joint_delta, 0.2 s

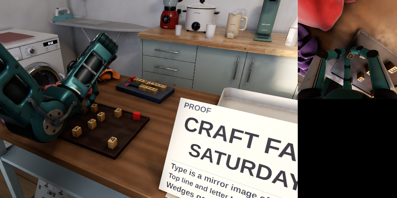R joints -4 20 97 54 -106 111, 470 139 36, -1 19 -98, 6 -98 -19, 20, tips 0 -15 151, 17 10 152, -18 10 152. Torso joints 689. Base. Camera 1 -355 406, 79 39 -47, 45 -89 2

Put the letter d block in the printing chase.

R500507516505487519485t500500500i494497497m506497497 B500500500
